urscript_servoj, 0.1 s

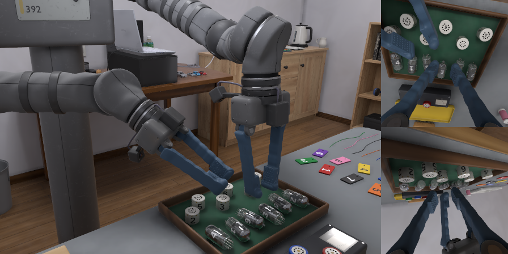R joints 54 5 -78 77 33 -46 52, 635 204 63, 59 58 -55, -69 72 1, 29. L joints 59 27 -50 65 88 -113 74, 677 264 58, 12 2 -99, -18 98 0, 25. Camera 1081 -72 346, -85 41 -34, 43 90 1
servoj([0.9400, 0.0805, -1.3565, 1.3373, 0.5804, -0.8057, 0.9094]) # right
rq_move(195) # right
servoj([1.0238, 0.4645, -0.8784, 1.1430, 1.5278, -1.9743, 1.2876]) # left
rq_move(203) # left

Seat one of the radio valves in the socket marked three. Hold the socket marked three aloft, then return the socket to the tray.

servoj([0.8976, 0.0900, -1.3565, 1.3180, 0.4647, -0.6933, 0.8891]) # right
servoj([1.0048, 0.4615, -0.8793, 1.1453, 1.4806, -1.9200, 1.2481]) # left
